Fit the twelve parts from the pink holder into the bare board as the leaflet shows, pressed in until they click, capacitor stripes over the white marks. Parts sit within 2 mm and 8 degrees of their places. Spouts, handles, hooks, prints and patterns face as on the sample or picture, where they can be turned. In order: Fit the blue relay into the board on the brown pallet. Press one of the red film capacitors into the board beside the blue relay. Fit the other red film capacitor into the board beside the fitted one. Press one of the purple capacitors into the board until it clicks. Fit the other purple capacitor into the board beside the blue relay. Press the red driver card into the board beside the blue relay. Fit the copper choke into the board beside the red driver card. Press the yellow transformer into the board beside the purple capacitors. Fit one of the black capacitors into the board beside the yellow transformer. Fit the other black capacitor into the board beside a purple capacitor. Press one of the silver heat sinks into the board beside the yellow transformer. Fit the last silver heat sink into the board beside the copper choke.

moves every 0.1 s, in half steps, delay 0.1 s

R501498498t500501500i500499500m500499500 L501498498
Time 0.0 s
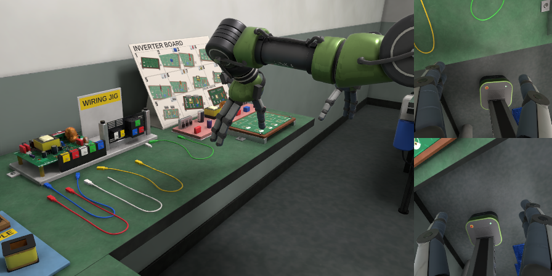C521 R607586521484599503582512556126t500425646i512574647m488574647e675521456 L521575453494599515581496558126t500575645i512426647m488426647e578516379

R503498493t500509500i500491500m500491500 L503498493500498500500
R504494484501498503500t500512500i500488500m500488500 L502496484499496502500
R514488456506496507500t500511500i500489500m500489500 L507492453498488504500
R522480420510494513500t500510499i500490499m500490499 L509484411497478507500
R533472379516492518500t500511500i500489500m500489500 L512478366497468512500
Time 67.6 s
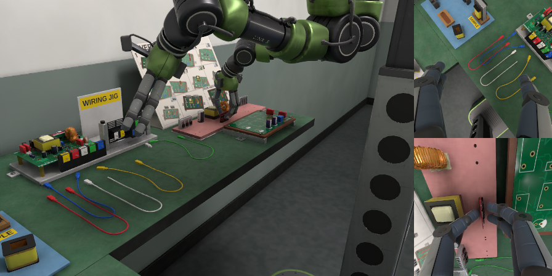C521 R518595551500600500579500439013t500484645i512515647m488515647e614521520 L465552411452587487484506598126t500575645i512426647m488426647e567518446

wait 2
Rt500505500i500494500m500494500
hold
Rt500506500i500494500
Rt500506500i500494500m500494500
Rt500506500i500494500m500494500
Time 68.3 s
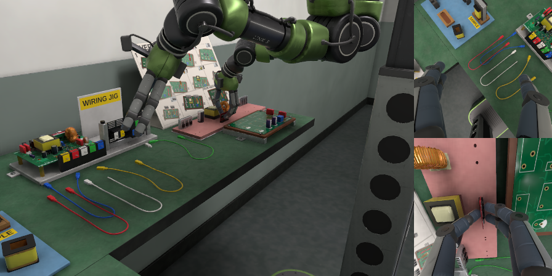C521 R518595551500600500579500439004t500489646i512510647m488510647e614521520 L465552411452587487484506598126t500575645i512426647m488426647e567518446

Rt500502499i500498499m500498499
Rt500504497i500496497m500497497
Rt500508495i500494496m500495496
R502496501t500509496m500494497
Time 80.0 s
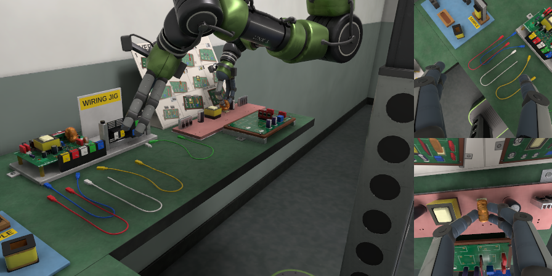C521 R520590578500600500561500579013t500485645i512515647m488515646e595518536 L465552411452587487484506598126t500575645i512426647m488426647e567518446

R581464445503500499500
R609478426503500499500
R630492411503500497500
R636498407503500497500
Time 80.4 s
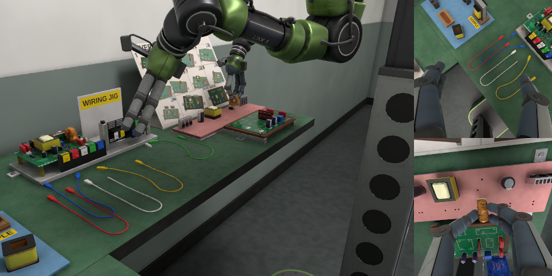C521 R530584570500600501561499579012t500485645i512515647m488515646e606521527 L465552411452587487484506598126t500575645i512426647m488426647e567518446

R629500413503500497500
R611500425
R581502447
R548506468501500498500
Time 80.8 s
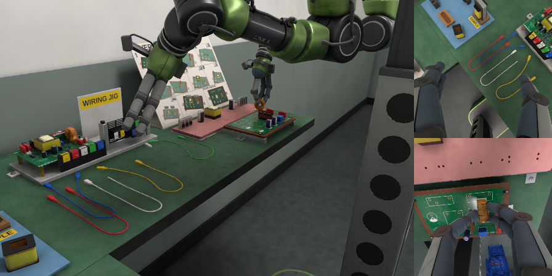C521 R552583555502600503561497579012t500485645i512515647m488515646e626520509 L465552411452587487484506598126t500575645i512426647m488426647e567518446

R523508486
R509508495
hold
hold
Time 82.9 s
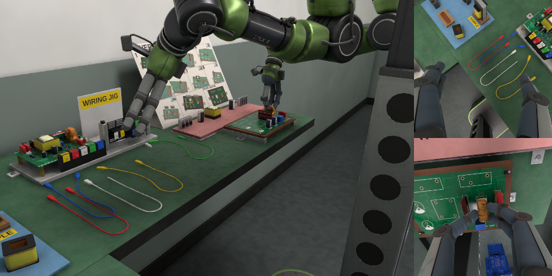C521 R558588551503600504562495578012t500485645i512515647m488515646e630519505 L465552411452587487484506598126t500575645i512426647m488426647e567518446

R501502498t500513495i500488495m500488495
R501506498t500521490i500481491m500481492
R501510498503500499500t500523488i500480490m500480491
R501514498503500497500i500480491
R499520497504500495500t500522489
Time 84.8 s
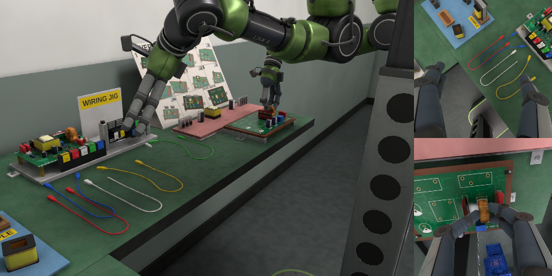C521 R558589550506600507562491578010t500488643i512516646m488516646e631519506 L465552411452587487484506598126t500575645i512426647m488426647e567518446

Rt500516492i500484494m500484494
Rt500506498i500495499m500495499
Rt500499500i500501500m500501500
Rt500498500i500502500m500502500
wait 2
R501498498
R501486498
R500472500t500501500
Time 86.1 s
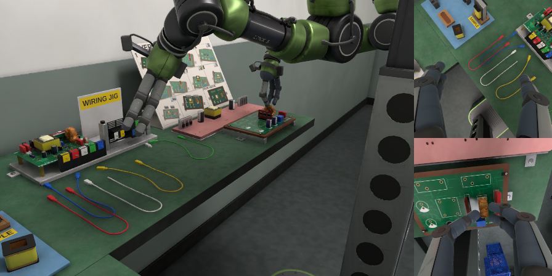C521 R557583551506600507562491578015t500486643i512518646m488518647e631519506 L465552411452587487484506598126t500575645i512426647m488426647e567518446

R363494534494500504500t500495502
R339498539493498506500
R327498541492498508500t500497501
R332500539492498508500i500501500
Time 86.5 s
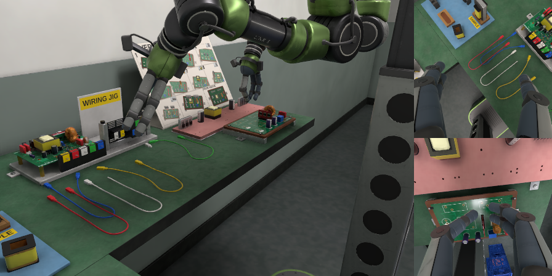C521 R537581556504600504562494579019t500482645i512518646m488518647e616521518 L465552411452587487484506598126t500575645i512426647m488426647e567518446

R361510531495500507500
R398522523496500505500
R443532513
R474532506
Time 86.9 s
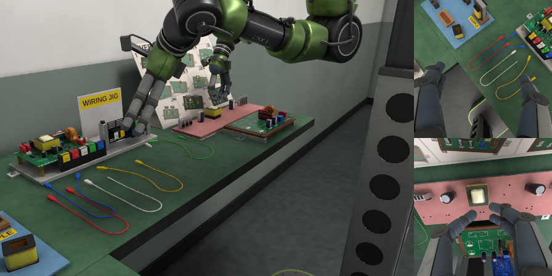C521 R511582562501600501561499579021t500480645i512519647m488518647e595519531 L465552411452587487484506598126t500575645i512426647m488426647e567518446

R495524502
hold
hold
hold
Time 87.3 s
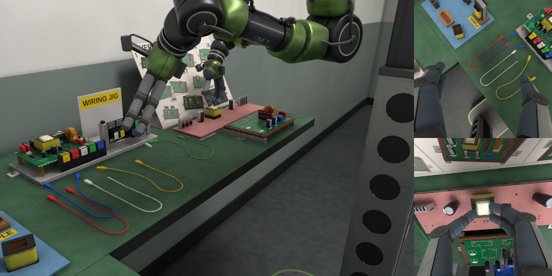C521 R508587562501600500561500579021t500480645i512519647m488518647e592518533 L465552411452587487484506598126t500575645i512426647m488426647e567518446

hold
Rt500491500i500508500m500509500
R503500499499500502500t500483500i500516500m500517500
hold
hold
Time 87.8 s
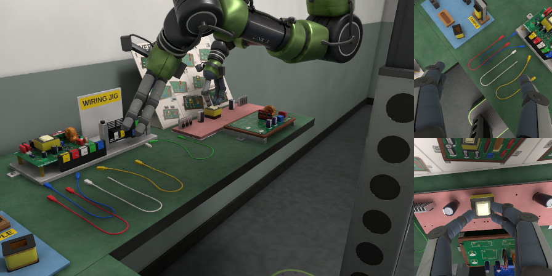C521 R508587562500600500561500579034t500473645i512525647m488525647e592518533 L465552411452587487484506598126t500575645i512426647m488426647e567518446

Ri500505500
R501502498
hold
R500502500
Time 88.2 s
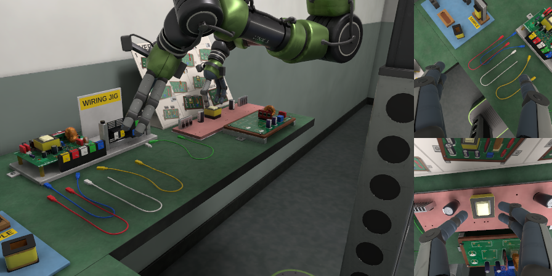C521 R508587562500600500561500579054t500464645i512535647m488535647e592518533 L465552411452587487484506598126t500575645i512426647m488426647e567518446

R502504501
R502508501
R503516499
R503524499
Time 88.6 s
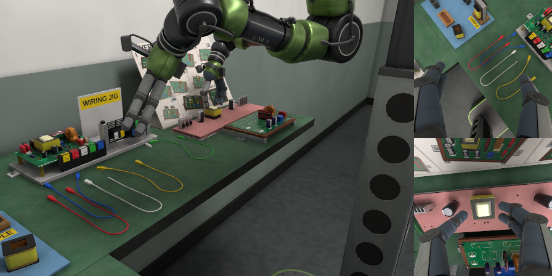C521 R508588563500600500561500579055t500464645i512535647m488535647e592518533 L465552411452587487484506598126t500575645i512426647m488426647e567518446

R503524499
R503518499
R503510499
R503504499
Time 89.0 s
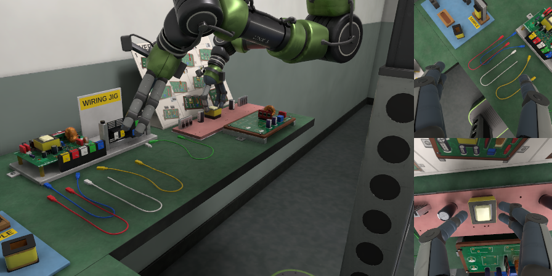C521 R508592563500600500561500579055t500464645i512535647m488535647e591518534 L465552411452587487484506598126t500575645i512426647m488426647e567518446

hold
hold
Rt500504500i500496500m500496500
Rt500505500i500495500m500495500
Ri500495500m500495500
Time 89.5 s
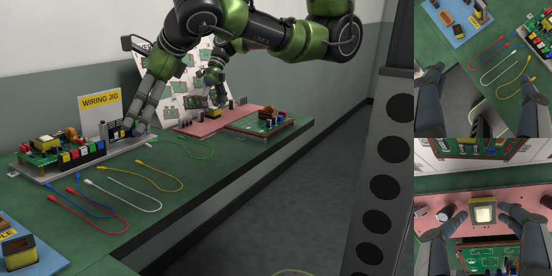C521 R508593562500600500561500579052t500465645i512534647m488534647e591518534 L465552411452587487484506598126t500575645i512426647m488426647e567518446

Rt500505500i500495500m500495500
Rt500505500i500495500m500495500
Rt500500501i500495500m500495500
Rt500502499i500498499m500498499
Rt500506499i500496499m500496499
Rt500510497i500494498m500495498
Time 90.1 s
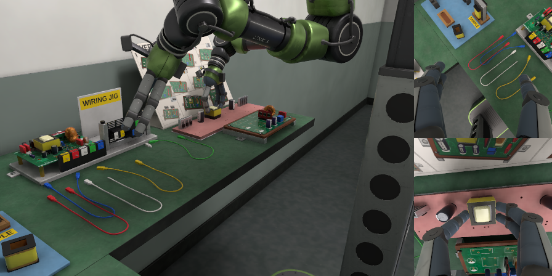C521 R508593562500600500561500579043t500469645i512529647m488529647e591518534 L465552411452587487484506598126t500575645i512426647m488426647e567518446

Rm500494499
R503496499t500509498i500493499m500493499
R503486499
R506472496
R521456485i500492498
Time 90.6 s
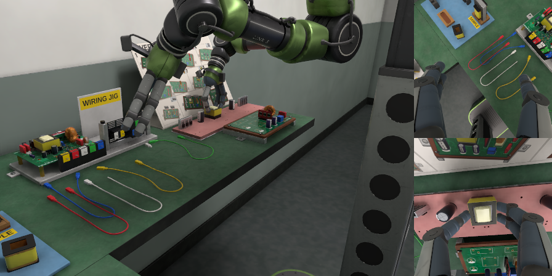C521 R508592562500600500561500579042t500470645i512530647m488529647e591518533 L465552411452587487484506598126t500575645i512426647m488426647e567518446

R543448468
R578460443503500499500
R606478423
R627492408
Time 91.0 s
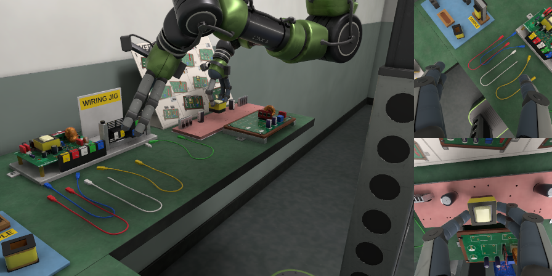C521 R514585558500600500561500579042t500470645i512529647m488529647e599520529 L465552411452587487484506598126t500575645i512426647m488426647e567518446

R633498404
R626498409501500498500
R608500421
R578502443
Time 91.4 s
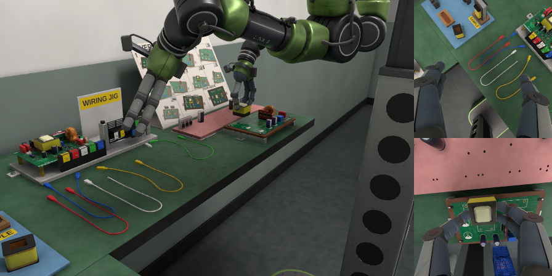C521 R535584542500600501561499579042t500470645i512529647m488529647e622521516 L465552411452587487484506598126t500575645i512426647m488426647e567518446

R549506466
R522508483
R509508493
hold
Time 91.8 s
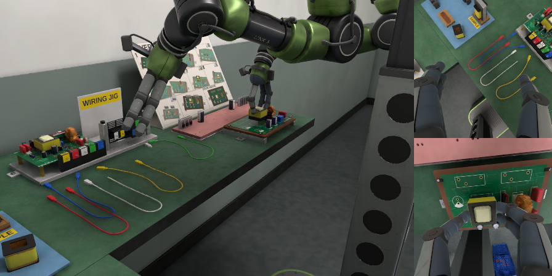C521 R546585535501600502561498579042t500470645i512529647m488529647e633519511 L465552411452587487484506598126t500575645i512426647m488426647e567518446

hold
hold
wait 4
R500502500
R502504501498500499500
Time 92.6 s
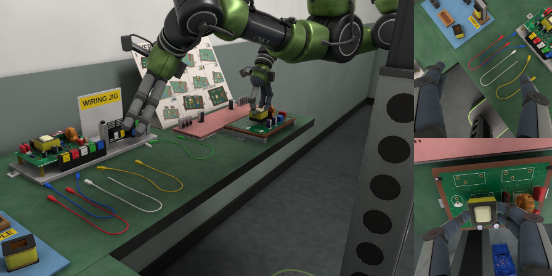C521 R546586534501600501561498579042t500470645i512529647m488529647e633519511 L465552411452587487484506598126t500575645i512426647m488426647e567518446

R502508501
R502510501
R500512500
R500512500
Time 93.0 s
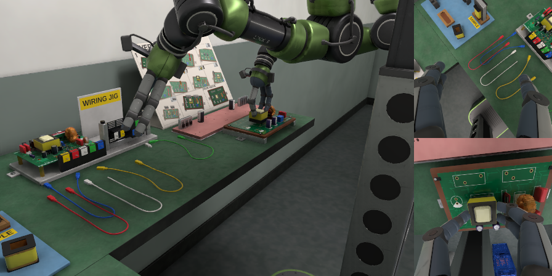C521 R546587535501600501561499579042t500470645i512529647m488529647e633519511 L465552411452587487484506598126t500575645i512426647m488426647e567518446

hold
hold
R503500499
hold
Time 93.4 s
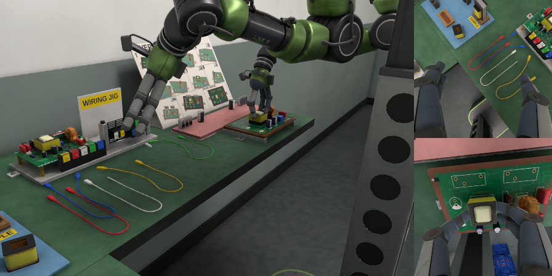C521 R546589535501600501561499579042t500470645i512529647m488529647e632519511 L465552411452587487484506598126t500575645i512426647m488426647e567518446

hold
hold
R501502498501500498500t500511498i500491498m500490498
R501504498t500520494i500484496m500484495
R501510498t500526491i500479494m500478493
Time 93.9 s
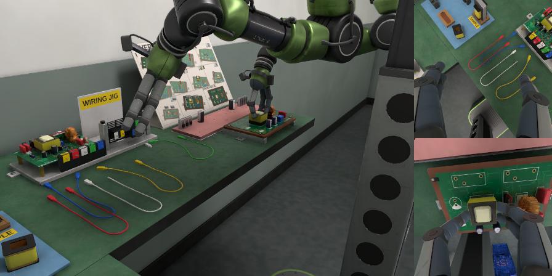C521 R546589535501600501561499579042t500470645i512529647m488529647e633519511 L465552411452587487484506598126t500575645i512426647m488426647e567518446

R503514499503500499500
R503520499i500478493m500478493
R503524499503500497500t500525491
R501524498
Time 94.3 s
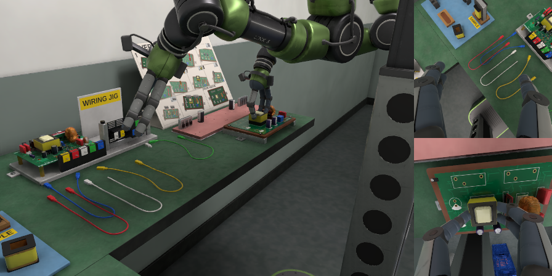C521 R546589534502600502561497579040t500472644i512529646m488529646e632519511 L465552411452587487484506598126t500575645i512426647m488426647e567518446

R502526501
hold
hold
hold
R504514502
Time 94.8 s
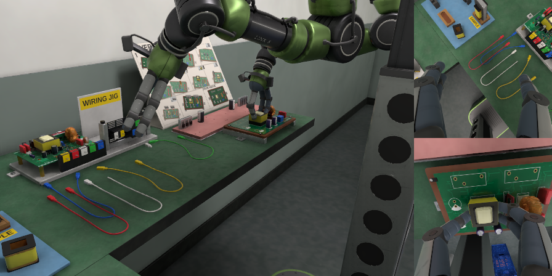C521 R545590534502600503561496579040t500473643i512530646m488530646e632519512 L465552411452586487484506598126t500575645i512426647m488426647e567518446

R504506502
R502500501
R502496501
R502496501
hold
